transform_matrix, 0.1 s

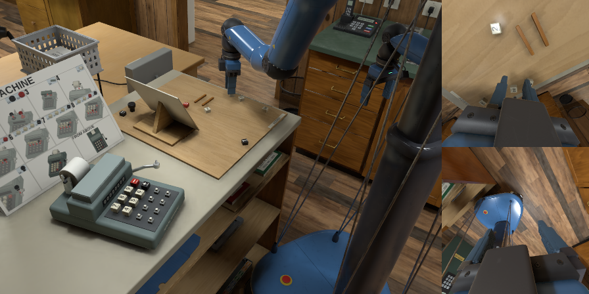R 210 -215 945, 0 0 -100, 0 -100 0, 94. L 538 176 909, -1 1 -100, 96 -30 -1, 34. Base. Camera -570 818 1636, 69 -38 -62, -46 -89 3
right matrix: 1.000 0.001 -0.001 0.210 0.001 -1.000 -0.002 -0.215 -0.001 0.002 -1.000 0.945; gripper: 0.094
left matrix: 0.296 0.955 -0.012 0.538 0.955 -0.296 0.005 0.176 0.001 -0.013 -1.000 0.909; gripper: 0.034
base: 0.000 0.000 0.000

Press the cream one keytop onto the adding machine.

right matrix: 1.000 0.001 -0.001 0.210 0.001 -1.000 -0.001 -0.215 -0.001 0.001 -1.000 0.944
left matrix: 0.349 0.937 0.002 0.566 0.937 -0.349 -0.004 0.152 -0.003 0.003 -1.000 0.898
